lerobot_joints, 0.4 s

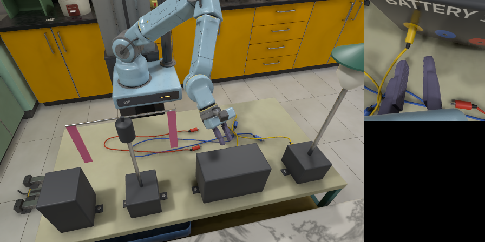R joints -64 52 -53 115 119 40 65, 593 270 83, 63 28 -72, 42 -91 1, 21. Torso joints 541. Base. Camera 1054 58 631, -72 12 -68, 20 98 -3
{"j1.pos": -64.3, "j2.pos": 52.4, "j3.pos": -52.6, "j4.pos": 114.6, "j5.pos": 119.1, "j6.pos": 39.9, "j7.pos": 64.6, "grip.pos": 30, "t1.pos": 541.1, "forward.pos": 0.0, "left.pos": 0.0, "turn_left.pos": 0.0}

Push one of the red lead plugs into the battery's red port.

{"j1.pos": -56.0, "j2.pos": 50.3, "j3.pos": -49.8, "j4.pos": 116.4, "j5.pos": 106.6, "j6.pos": 56.0, "j7.pos": 45.5, "grip.pos": 30, "t1.pos": 541.1, "forward.pos": 0.0, "left.pos": 0.0, "turn_left.pos": 0.0}
